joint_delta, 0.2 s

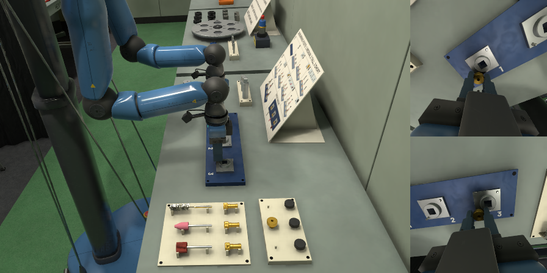R joints 12 -13 112 0 -99 2, 348 -271 51, 0 0 -100, -23 -97 0, 25. L joints -35 9 89 0 -98 -24, 417 -20 52, -1 0 -100, -86 -52 0, 23. Torso joints 809. Base. Camera 131 -1085 707, 18 80 -57, 97 -25 -5

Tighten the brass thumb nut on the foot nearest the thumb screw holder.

R500500501500499790475 L502498502503505208477 B500500500
